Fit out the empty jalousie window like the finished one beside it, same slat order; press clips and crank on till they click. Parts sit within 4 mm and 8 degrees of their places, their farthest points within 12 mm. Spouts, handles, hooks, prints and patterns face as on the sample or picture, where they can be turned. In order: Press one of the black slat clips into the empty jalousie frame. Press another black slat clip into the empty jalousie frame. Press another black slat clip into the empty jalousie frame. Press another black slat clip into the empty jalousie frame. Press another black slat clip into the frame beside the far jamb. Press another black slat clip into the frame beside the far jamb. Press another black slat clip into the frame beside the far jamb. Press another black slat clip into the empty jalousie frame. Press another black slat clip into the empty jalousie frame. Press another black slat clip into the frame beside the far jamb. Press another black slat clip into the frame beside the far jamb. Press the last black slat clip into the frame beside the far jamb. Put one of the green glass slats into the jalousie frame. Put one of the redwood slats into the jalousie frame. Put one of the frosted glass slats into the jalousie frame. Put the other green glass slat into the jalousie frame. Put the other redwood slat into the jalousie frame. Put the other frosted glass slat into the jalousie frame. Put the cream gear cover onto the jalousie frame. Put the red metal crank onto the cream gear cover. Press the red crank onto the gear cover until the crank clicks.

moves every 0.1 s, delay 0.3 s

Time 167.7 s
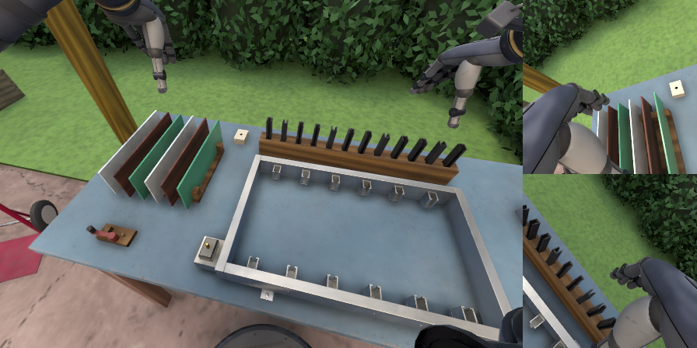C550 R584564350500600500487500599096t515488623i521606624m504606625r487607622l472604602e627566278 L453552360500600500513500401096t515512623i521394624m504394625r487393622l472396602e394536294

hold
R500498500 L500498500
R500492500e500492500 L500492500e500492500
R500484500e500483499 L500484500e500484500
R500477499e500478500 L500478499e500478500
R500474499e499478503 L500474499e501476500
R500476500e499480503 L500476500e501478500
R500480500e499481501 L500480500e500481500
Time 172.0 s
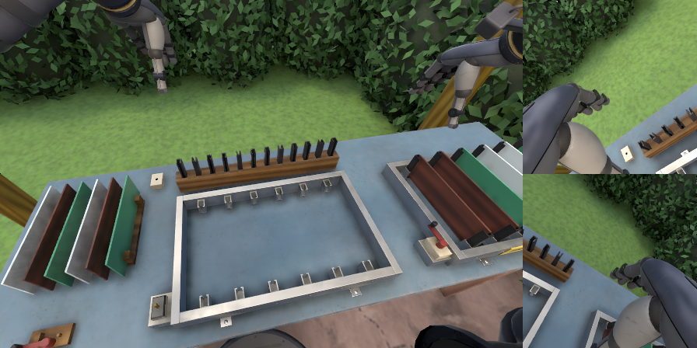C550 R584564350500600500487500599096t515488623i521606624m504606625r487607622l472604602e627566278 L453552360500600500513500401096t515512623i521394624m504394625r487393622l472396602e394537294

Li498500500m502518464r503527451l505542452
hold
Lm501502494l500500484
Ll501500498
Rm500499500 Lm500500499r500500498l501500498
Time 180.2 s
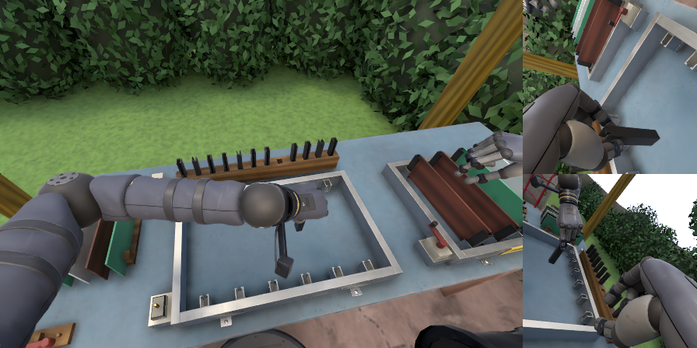C550 R611597331451587512416450521010t515529625i515564626m506544574r490540566l479539560e626589256 L524622319497590543402505483002t515465624i516440625m507455563r490457556l478458551e421580304

L505512460
L503514474
L501514487
L499510496
hold
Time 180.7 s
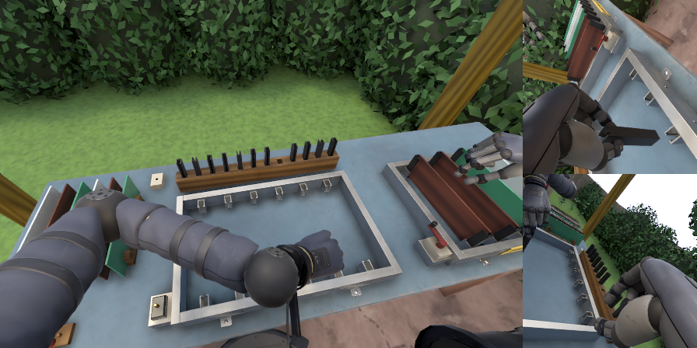C550 R611597331451587512416450521010t515529625i515564626m506544574r490540566l479539560e626589256 L527626294497590543402505483002t515465624i516440625m507455563r490457556l478458551e429589302

hold
hold
L500501500499499499500
L499503501499499498500
L499505501499499498500
L499505500499499498500
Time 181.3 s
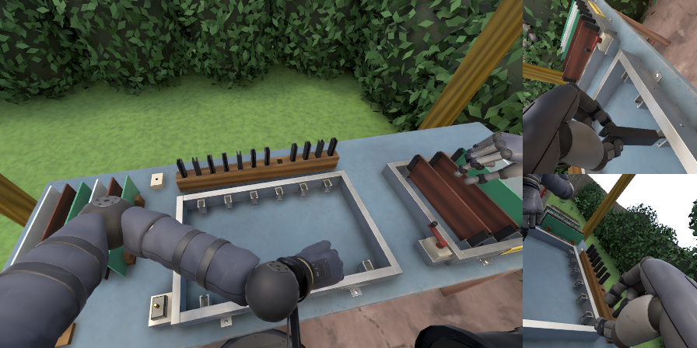C550 R611597331451587512416450521010t515529625i515564626m506544574r490540566l479539560e626589255 L527629293497590543402505483002t515465624i516440625m507455563r490457556l478458551e430592300

L499504500
L500504500
L500506500
L500508500
L500512500
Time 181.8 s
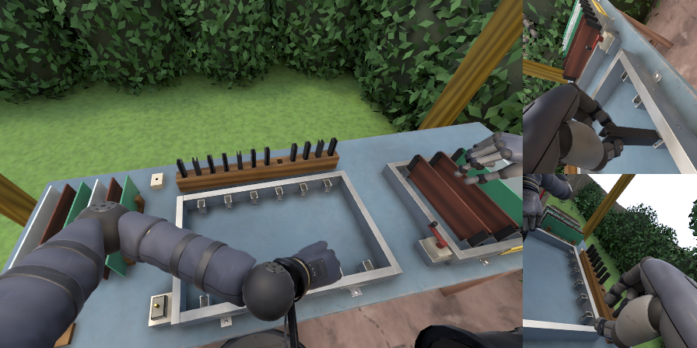C550 R611597331451587512416450521010t515529625i515564626m506544574r490540566l479539560e626589255 L527632293499591541402508481002t515465624i516440625m507455563r490457556l478458551e428594299

L499515500
L499514500
L500511499e500503498
L500506500
hold
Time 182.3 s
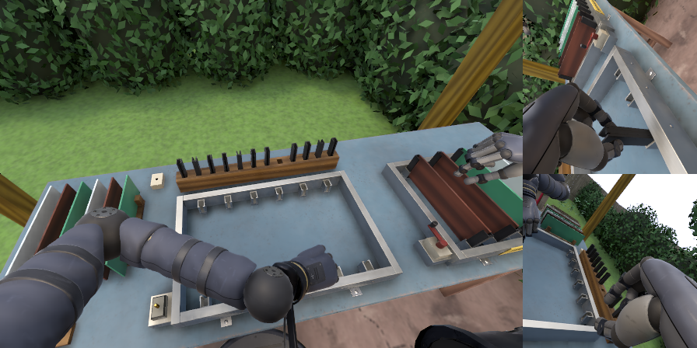C550 R611597331451587512416450521010t515529625i515564626m506544574r490540566l479539560e626589256 L526637293499591541402507481002t515465624i516440625m507455563r490457556l478458551e427597297

hold
hold
L500502499t502482494i503519493m500500501r500500501l500500501
L500505500t503472488i505528487
L500507500t504471487i506529486
L499510500r500499499l501500499
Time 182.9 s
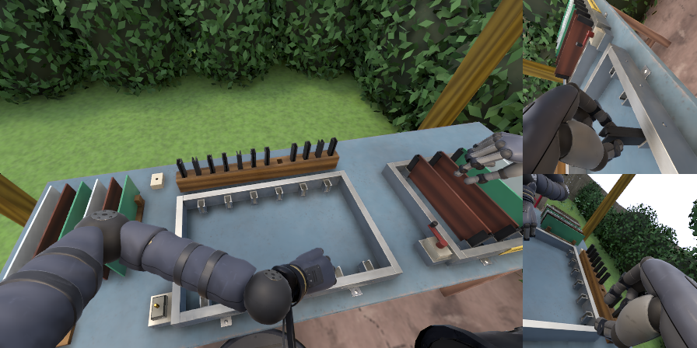C550 R611597331451587512416450521010t515529625i515564626m506544574r490540566l479539560e626589256 L527640293499591541402508481002t515465624i516440625m507455563r490457556l478458551e427598296

L499513500t505471487m500500499
L499516500t505471487
L499516500
L499516501
hold
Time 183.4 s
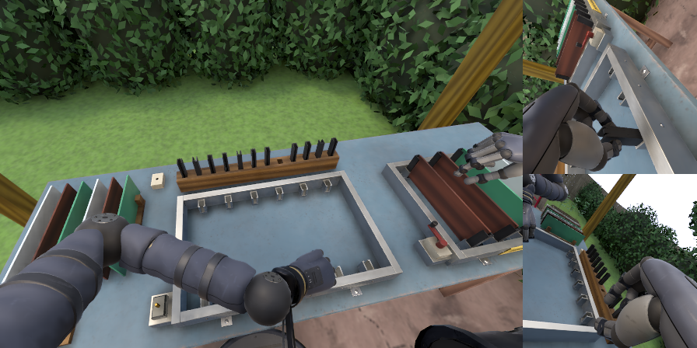C550 R611597331452587512416450521010t515529625i515564626m506544574r490540566l479539560e627589256 L527642293500591542402509481001t513464624i516440625m507455563r490457556l478458551e427599296

hold
L499505501
L499496501
L500496501
hold
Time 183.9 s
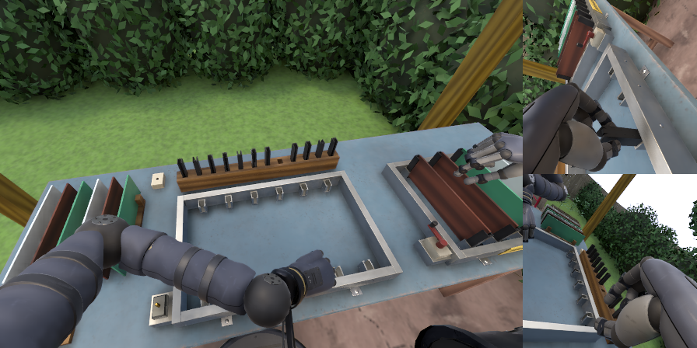C550 R611597331452587512416450521010t515529625i515564626m506544574r490540566l479539560e627589256 L527642293500591542402509481001t512463623i516440625m507455563r490457556l478458551e427600295

L499497499
hold
Lt502477491i504522491
L500498499t500492498i501508498
L499499499t500501500i500499500
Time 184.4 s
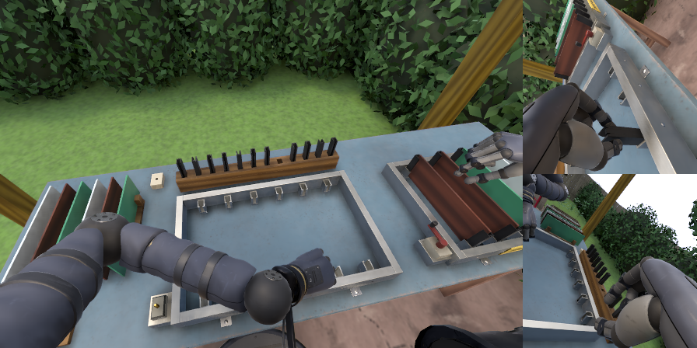C550 R611597331451587512416450521010t515529625i515564626m506544574r490540566l479539560e626589256 L527641293499591541402507481001t514464624i516440625m507455563r490457556l478458551e427599295

L499500500t500502500i500498500
L500498500t500503499i500497499
L500490500t500503500i500497500e502493505
L499481500e503488508
L497473505t501503500i500499500m500500502r500501502l500501501
L494470512498500500500m500501507r500504504l501503503
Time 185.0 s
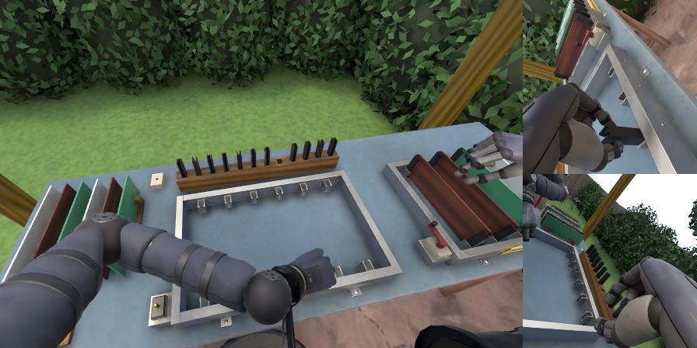C550 R611597331451587512416450521010t515529625i515564626m506544574r490540566l479539560e626589256 L527641293499591541402508481005t514467624i516437625m507455563r490457556l478458551e427599296

L486477527497500500500m500501509r500501505l501502505
L479486540496500500500r500501503l500501503
L476493547495500499500m499500505r500499505l500500502
L475496549495500499500l500500502e467474499
L475496548496500499500e472473499
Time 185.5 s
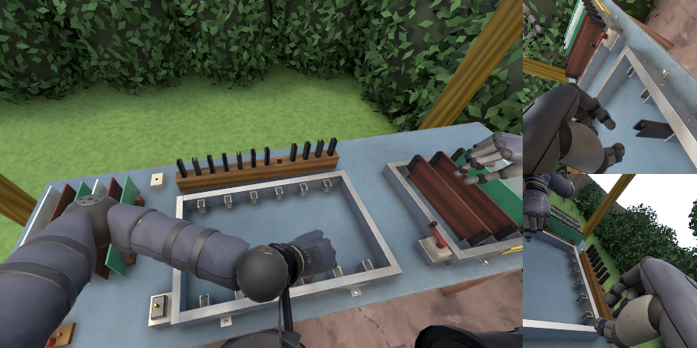C550 R611597331451587512416450521010t515529625i515564626m506544574r490540566l479539560e626589256 L525629297499592540402507481009t515470624i516435625m507456567r490459559l479460553e423589300

L476496547495501499500m500500501r500500502
L476497548495501500500m500500501l500500502
L476497548495500500500r500501501
L476497547495500499500r500501501
L476497548495500499500l501500501
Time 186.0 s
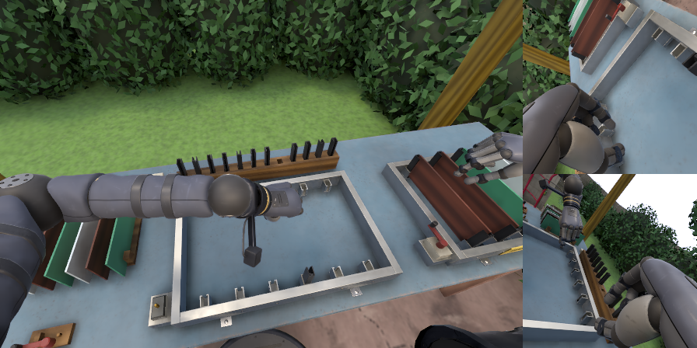C550 R611597331451587512416450521010t515529625i515564626m506544574r490540566l479539560e626589256 L510625325501595530402507481009t515471624i516435625m506457573r490459564l478461557e407575300

L476496548495501499500l501500501
L476496547495501499500
L476497546495501500500
L476498547495501500500
L476498548496500500500
